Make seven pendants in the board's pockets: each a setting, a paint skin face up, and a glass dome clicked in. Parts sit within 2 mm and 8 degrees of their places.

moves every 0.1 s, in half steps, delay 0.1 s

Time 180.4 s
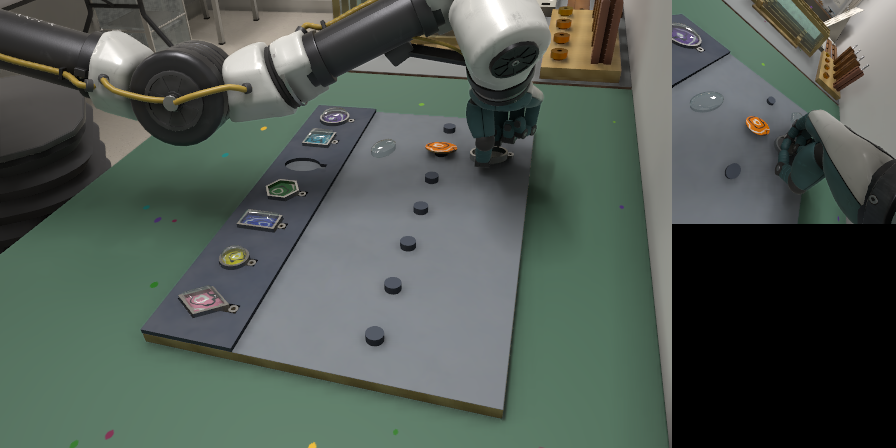C536 R538592402500600500535500594000t518539606i519553608m506543573r490540564l479539558e455557390

R496486502t500498500i499503500
R496480502t499487500i498514500r500500501
R496474502t499485500i497519500m500500501
R496474502499498498500t499488501l500500501
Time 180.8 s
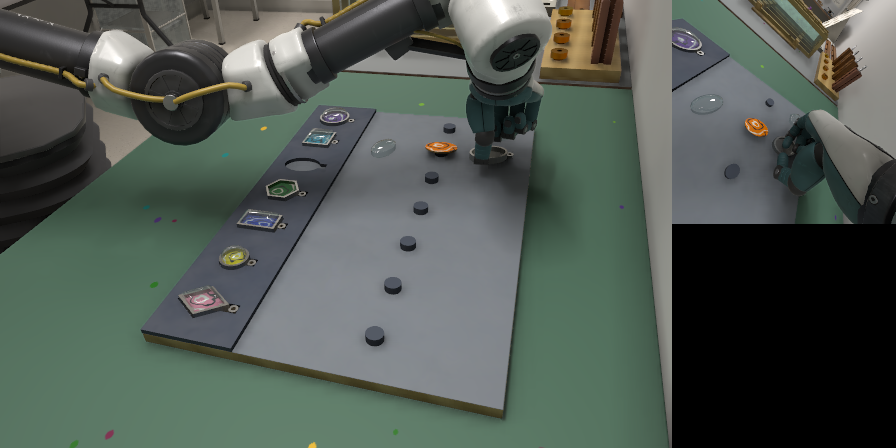C536 R538590402500600500535500594012t517527606i517566608m506543573r490540566l479539559e456556389

R499476503498492492500t500493500
R501480506497486488500t500497500
R504488509496478482500
R507492510494472478500
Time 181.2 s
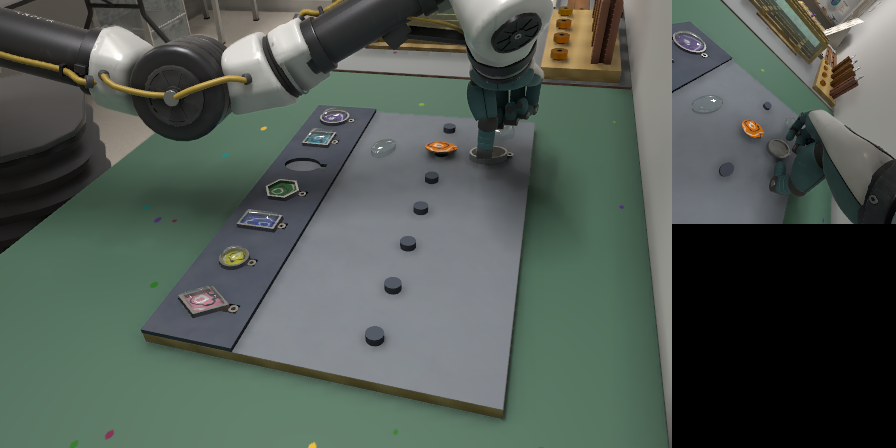C536 R539586402507600498526500596022t517521606i516573608m506543574r490540566l478539560e456555390

R507498510495474480500
R504500509497480484500
R501506506499486489500
R499510503498490492500
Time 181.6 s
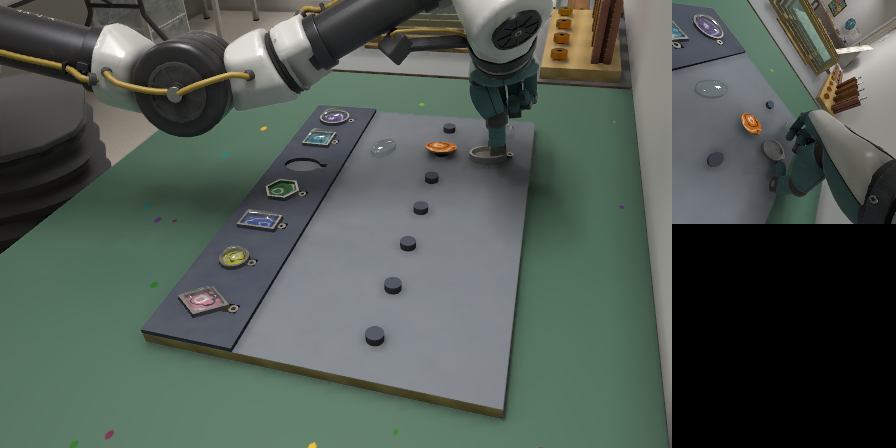C536 R542587404518598497513500599023t517521606i516573608m506543574r490540566l478539560e456555391

R496506502500496496500
R496502502
R496498502
hold
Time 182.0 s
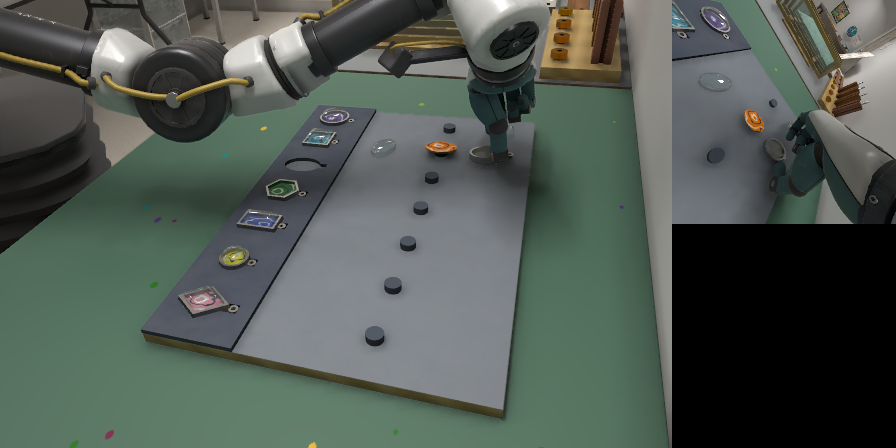C536 R542589404521598498510500600023t517521606i516573608m506543574r490540566l478539560e456556391

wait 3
R494496501
hold
hold
R496494500
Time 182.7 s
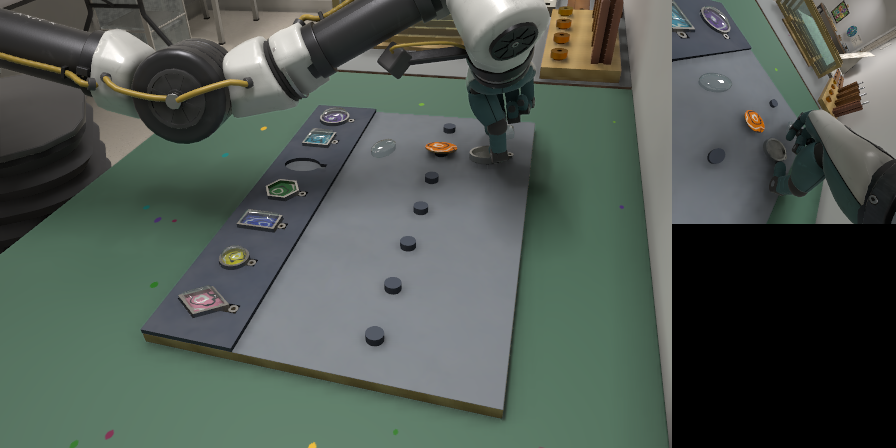C536 R542589404521598498510500600023t517521606i516573608m506543574r490540566l478539560e456557391

hold
hold
R491508504500494500500
R487518506500488500500
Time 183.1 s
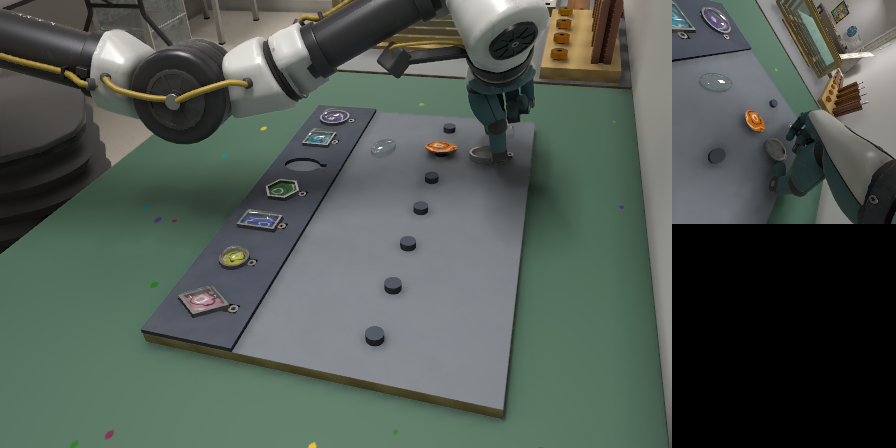C536 R541589404521598498509500600023t517521606i516573608m506543574r490540566l478539560e456557391

R488522508
R493512503t501505500i501494500
R496508502
R496504500
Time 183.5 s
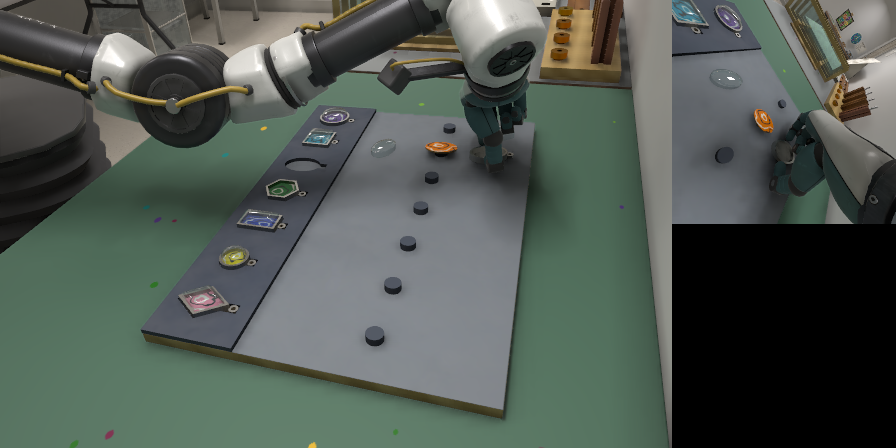C536 R540593405521598499504500600017t517524607i517569608m506543574r490540566l478539560e455558391

R496500502t499501500i500497500
Rt499499500i500498499m500500499l501500499
Rt500501499i501496498m500500497r500500497l501500497
hold
